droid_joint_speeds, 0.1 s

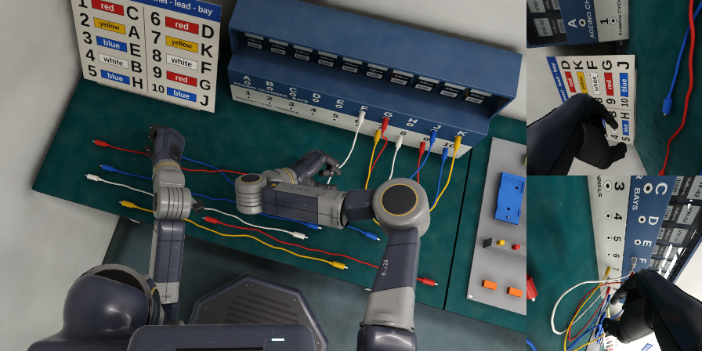R joints -8 79 -112 78 39 -116 70, 476 -73 107, 2 -83 -56, 100 0 3, 12, tips 15 27 125, 15 66 126, 7 43 74, -10 40 66, -22 39 60. L joints 18 -8 -9 119 -29 -52 -36, 444 370 106, 21 79 -57, -97 23 -4, 13, tips 15 -27 124, 15 -67 125, 6 -43 74, -10 -41 66, -21 -39 60. Torso joints 582. Base. Camera 149 -10 1148, 27 9 -96, 29 -96 -1

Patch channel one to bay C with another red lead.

[-0.55, 0.03, -0.15, -0.71, 0.68, 0.07, 0.39, 0.87, 0.000, 0.000, 0.000, 0.000, 0.000, 0.000, 0.000, 0.000, 0.000, 0.000, 0.000, 0.000, 0.000, 0.000, 0.000, 0.31, 0.23, 0.37, -0.33, 0.32, 0.12, -0.20, 0.87, 0.000, 0.000, 0.000, 0.000, 0.000, 0.000, 0.000, 0.000, 0.000, 0.000, 0.000, 0.000, 0.000, 0.000, 0.000, -0.001, 0.000, 0.000, 0.00]
